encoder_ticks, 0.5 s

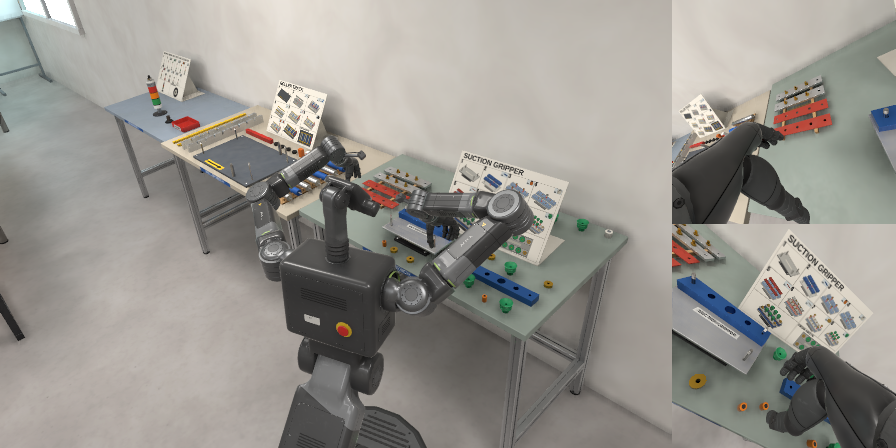R joints 139 37 -117 126 82 -81 107, 435 -148 999, 0 0 -100, 93 -36 -1, 54, tips 15 12 125, 21 81 126, 4 82 125, -12 82 122, -27 84 109. L joints 103 44 -74 84 67 -84 42, 620 264 1044, 0 0 -100, -100 -9 0, 96, tips 15 12 123, 21 -106 124, 4 -106 125, -13 -107 122, -28 -104 102. Torso joints 220. Base. Camera -957 -630 2066, 70 44 -55, 47 -88 -11
3635,2469,721,3486,2982,1123,3263,54,15,12,125,21,81,126,4,82,125,-12,82,122,-27,84,109,3222,2553,1210,3006,2811,1089,2531,96,15,12,123,21,-106,124,4,-106,125,-13,-107,122,-28,-104,102,220,0,0,2048

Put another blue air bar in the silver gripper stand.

3588,2784,639,3530,2804,1167,3041,54,15,12,125,21,82,126,4,82,125,-12,83,122,-27,84,109,3222,2552,1210,3005,2810,1089,2531,96,15,12,123,21,-106,124,4,-106,125,-13,-107,122,-28,-104,102,220,0,0,2048
